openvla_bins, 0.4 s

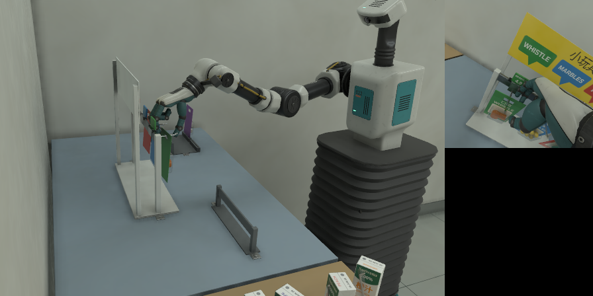R -164 -49 1135, -19 97 13, -87 -11 -48, 40, tips 14 18 124, 23 77 125, 6 68 123, -10 41 65, -21 39 59. Base. Camera 606, 6 -93 -37

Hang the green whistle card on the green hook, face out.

132 119 126 125 126 134 152 128 128 128 128 128 128 128 133 127 128 128 128 128 128 128 128 128 128
